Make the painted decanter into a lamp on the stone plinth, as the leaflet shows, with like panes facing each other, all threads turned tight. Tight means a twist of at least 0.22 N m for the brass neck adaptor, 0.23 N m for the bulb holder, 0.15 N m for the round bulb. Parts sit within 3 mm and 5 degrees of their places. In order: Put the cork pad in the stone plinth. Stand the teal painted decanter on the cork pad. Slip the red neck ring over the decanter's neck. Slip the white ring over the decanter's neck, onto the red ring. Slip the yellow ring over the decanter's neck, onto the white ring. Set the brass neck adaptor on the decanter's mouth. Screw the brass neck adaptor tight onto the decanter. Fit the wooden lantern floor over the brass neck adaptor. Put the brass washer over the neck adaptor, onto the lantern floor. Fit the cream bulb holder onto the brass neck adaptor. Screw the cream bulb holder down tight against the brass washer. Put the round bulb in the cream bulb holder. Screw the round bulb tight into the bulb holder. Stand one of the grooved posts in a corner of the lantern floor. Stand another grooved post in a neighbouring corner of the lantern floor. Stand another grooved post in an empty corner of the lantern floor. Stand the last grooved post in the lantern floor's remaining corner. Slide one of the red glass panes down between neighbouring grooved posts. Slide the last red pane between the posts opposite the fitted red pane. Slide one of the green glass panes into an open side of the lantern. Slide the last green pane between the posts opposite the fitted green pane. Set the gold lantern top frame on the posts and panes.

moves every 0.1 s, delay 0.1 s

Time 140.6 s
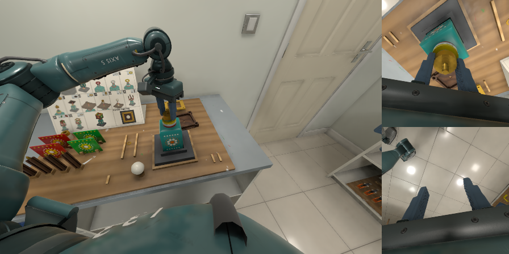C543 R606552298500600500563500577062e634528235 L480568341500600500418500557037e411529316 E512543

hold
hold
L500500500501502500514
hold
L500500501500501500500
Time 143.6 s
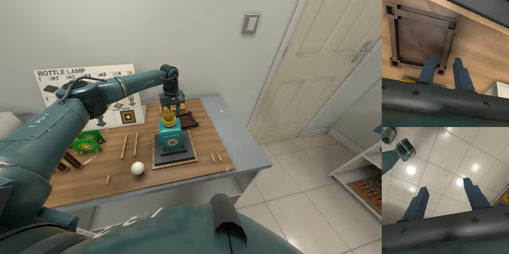C543 R606552298500600500563500577062e634528235 L478600382500600500406500467030e431541324 E512543

L500501501
L500509500500500501500
L500519499500499501500
L500524499
L500524499
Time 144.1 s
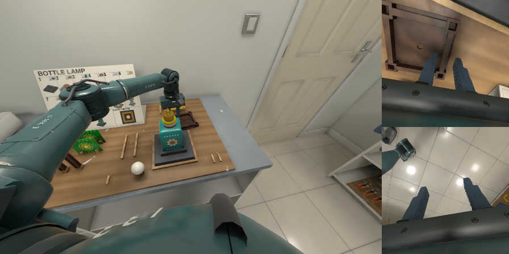C543 R606552298500600500563500577062e634528235 L478605382499600500406499466030e431543324 E512543

L500516499
L500508500
hold
L500501500
L501500500500500500470
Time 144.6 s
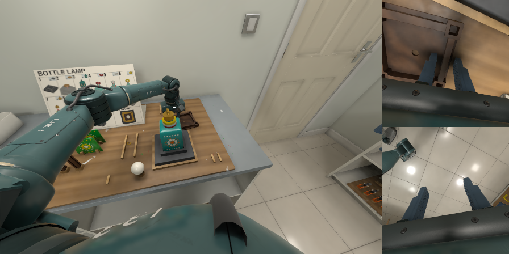C543 R606552298500600500563500577062e634528235 L478611382499600500406499466030e432547323 E512543

hold
hold
hold
hold
hold
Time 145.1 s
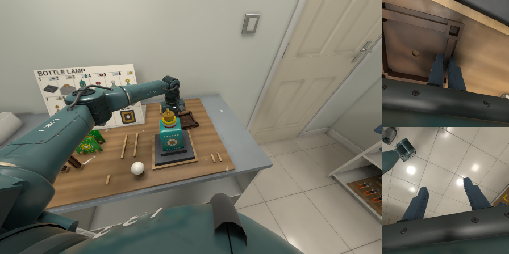C543 R606552298500600500563500577062e634528235 L478611382499600500406499466009e432547323 E512543

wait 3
L500490500
L499479500
L499470498
L499465495
L497459491500501500500
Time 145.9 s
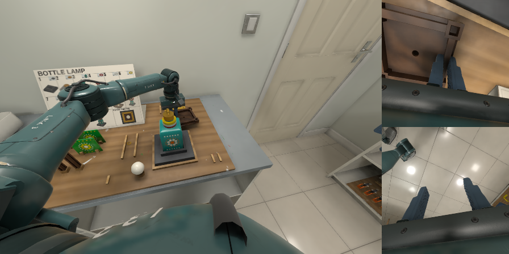C543 R606552298500600500563500577062e634528235 L478602381499600501406499466009e431543323 E512543

L496455486
L496453483500501500500
L496452482499502500500e485475494
L495452481499502500500
L495453480499502500500
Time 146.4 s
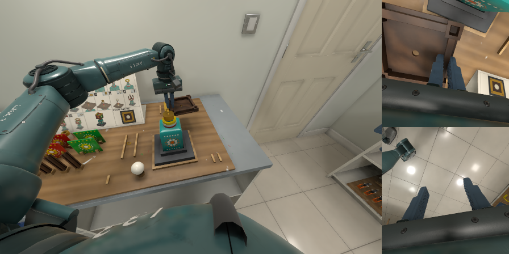C543 R606552298500600500563500577062e634528235 L476578373499600501405499468009e423532322 E512543

L495455478500502500500
L494456477500502500500
L494463478499502500500
L495472479499502500500e489481491
L495482480e487484490
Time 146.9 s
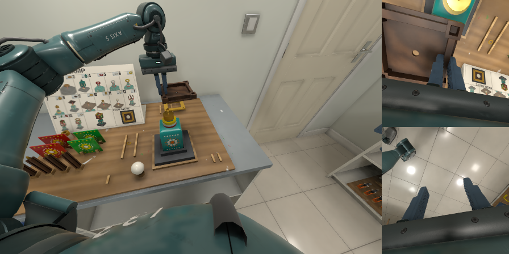C543 R606552298500600500563500577062e634528235 L473556362499600500404499472009e416522318 E512543

L495489479500502500500e486491491
L493495471500503500500
L491498463499503499500
L490500462499503499500
L492502468499503500500
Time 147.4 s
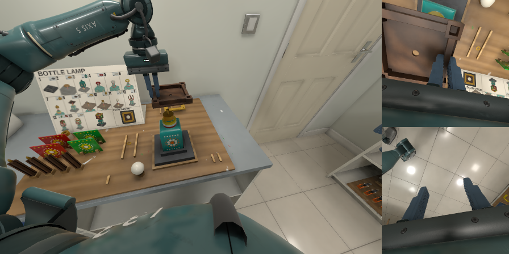C543 R606552298500600500563500577062e634528235 L469552346500600500403500476009e407518312 E512543

L495507479
L498511489
L499508496
L500503499
L500500500
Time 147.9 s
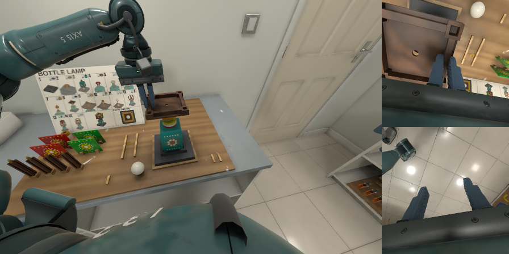C543 R606552298500600500563500577062e634528235 L467555338499600500402499478009e401520309 E512543

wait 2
L501502500500501499500
L501504499501502499500
L501505499
L500504499
L500505500
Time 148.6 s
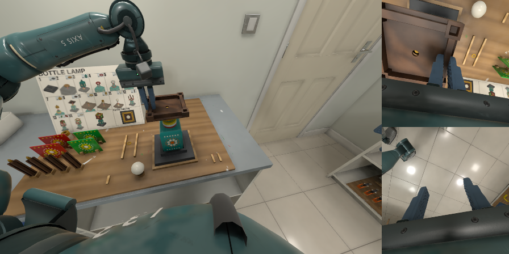C543 R606552298500600500563500577062e634528235 L468557338500600500402500480009e401521309 E512543

L500505500
L500505500
L500505500
L500505500
L500505500
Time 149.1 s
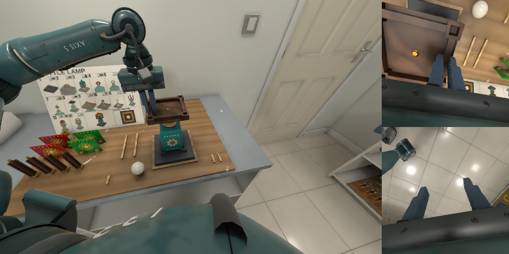C543 R606552298500600500563500577062e634528235 L467560338500600500402500480009e400522309 E512543

L500505500
L500505500
L500505500
L500504500
L500503500
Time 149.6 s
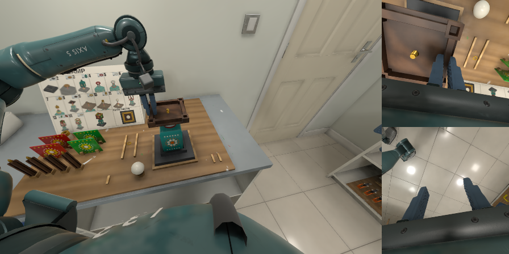C543 R606552298500600500563500577062e634528235 L467563338500600500402500480009e400523309 E512543

hold
hold
L500501500499500500514
hold
hold
hold
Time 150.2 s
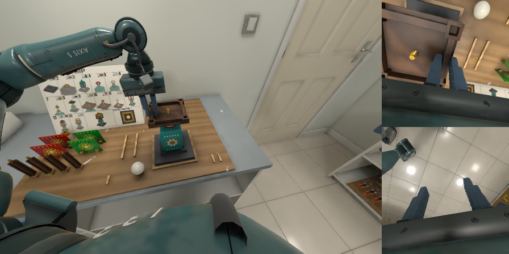C543 R606552298500600500563500577062e634528235 L468563338500600500402500480019e400524309 E512543

L500494500
L500484500e502490499
L498478500501499500500
L493478501500497500500
L486485504500489500509
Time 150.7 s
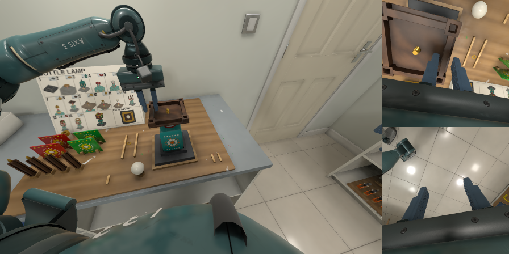C543 R606552298500600500563500577062e634528235 L467558338500600500402500479023e400521308 E512543

L480495506500476500500
L475504506500467500500
L474510507500463500500
L475515506499466500500
L477518506499472500500
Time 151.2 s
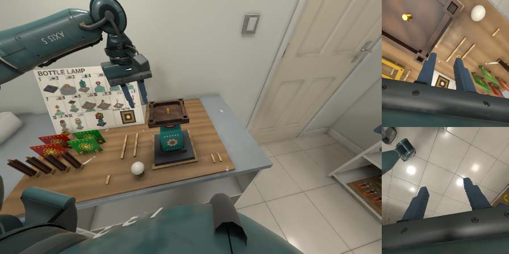C543 R606552298500600500563500577062e634528235 L456556341500600500421501439032e394522304 E512543

L477525506500475501500e485509487
L475534506500472501500e485510486
L474540507500469500500
L473543507500468500500
L474545507500468500500
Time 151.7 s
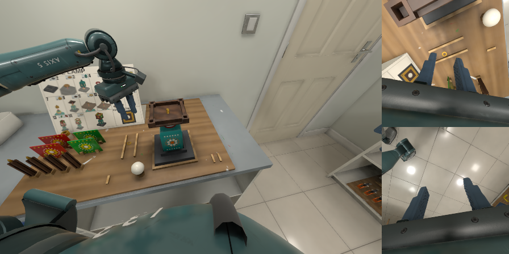C543 R606552298500600500563500577062e634528235 L443571344500600499464500407032e386528297 E512543

L476545506500468500500
L478546505500472500500
L482546504501481500500
L488539503501489500500
L492529502500492500500
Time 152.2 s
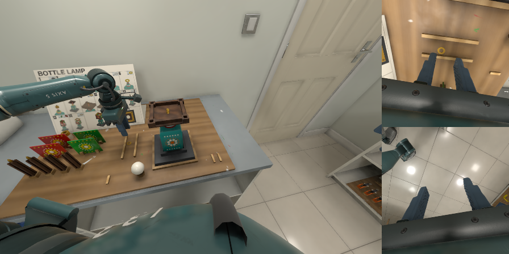C543 R606552298500600500563500577062e634528235 L431596347501600500514500401032e381535291 E512543

L496517502
L498508501
L500502500501500500500
hold
hold
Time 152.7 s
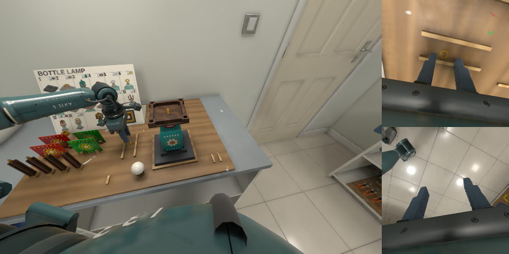C543 R606552298500600500563500577062e634528235 L429604348501600500521500402032e381538291 E512543

hold
L500501501
L500502501
L500504501
L500505500
L500506500
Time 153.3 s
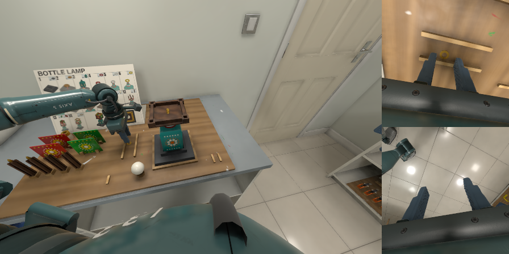C543 R606552298500600500563500577062e634528235 L429605348501600500521500402032e381538291 E512543

L500506500
L500505500
L500505500
L500505500
L500506500
